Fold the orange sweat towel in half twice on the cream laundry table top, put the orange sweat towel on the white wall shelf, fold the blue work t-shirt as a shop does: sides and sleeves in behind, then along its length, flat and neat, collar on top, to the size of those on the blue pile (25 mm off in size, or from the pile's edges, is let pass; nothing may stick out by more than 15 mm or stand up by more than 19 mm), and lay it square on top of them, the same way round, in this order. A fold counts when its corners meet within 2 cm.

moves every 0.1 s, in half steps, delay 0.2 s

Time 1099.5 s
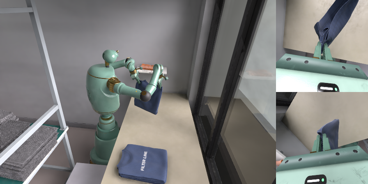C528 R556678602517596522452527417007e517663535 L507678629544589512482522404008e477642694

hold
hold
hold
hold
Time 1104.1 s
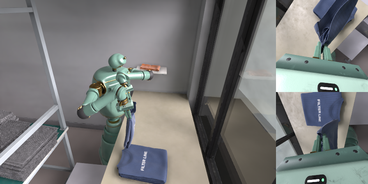C528 R489678479528596497404528498007e412663478 L486678536533589469409522466008e526642595

hold
hold
hold
hold
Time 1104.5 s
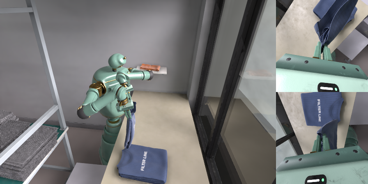C528 R489678480528596497404528498007e412663478 L487678536533589469409522465008e526642595

hold
hold
hold
hold
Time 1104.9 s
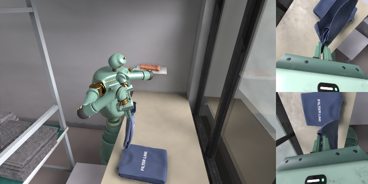C528 R489678480528596497404528498007e412663478 L487678536533589469409522465008e526642595

hold
hold
hold
R503498495500500498500 L506498497500502498500
R511498490499502494500 L515498490499504496500
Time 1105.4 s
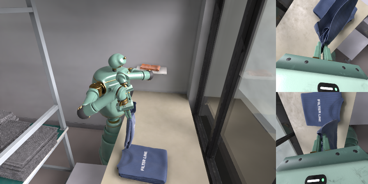C528 R489678480528596497404528498007e412663478 L487678536533589469409522465008e526642595

R518498483499504492500 L524498482499506492500
R525498476499504490500e504506499 L531498477497508490500e506510501
R530498469498504486500e510518501 L536498472496510488500e507510505
R532496467498504484500e516528502 L542498468496512486500e508518501
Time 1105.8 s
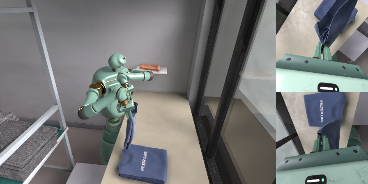C528 R492678476533594496405533499007e413665478 L491678532537587466409526469008e527644595

R533498465498504484500 L543498465496514484500e508528499
R535498465496504484500 L544498467496514484500e505536495
R536496467495506482500 L544496467496512484500
R536496467497506482500 L542498468496512484500e504528497
